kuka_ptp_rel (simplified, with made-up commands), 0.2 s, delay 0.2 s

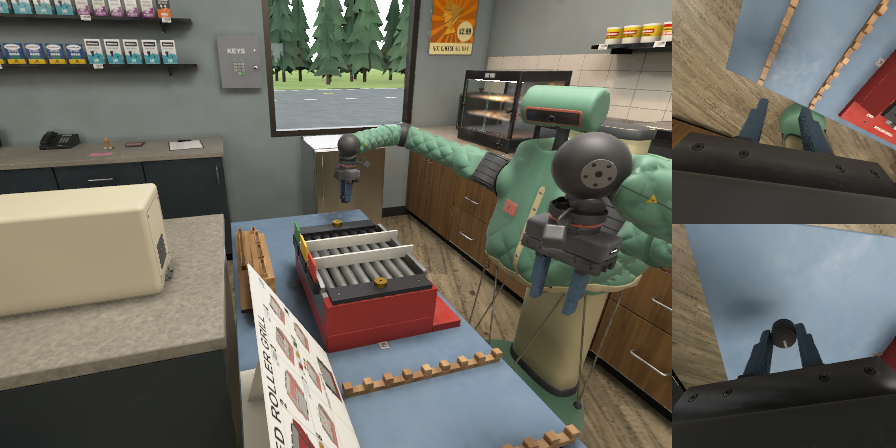R joints 120 77 -112 122 -83 89 26, 614 -437 123, 7 2 -100, -32 95 -1, 31. L joints 114 80 -86 113 105 -113 -130, 582 535 282, 0 0 -100, 24 -97 0, 42. Torso joints 485. Base. Camera 1038 898 613, -26 -88 -40, -96 28 0

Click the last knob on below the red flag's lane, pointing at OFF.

R: PTP_REL {A1 -0.08, A2 -4.38, A3 -0.68, A4 3.37, A5 0.21, A6 -2.39, A7 10.81}
R: GRIP(0.0)
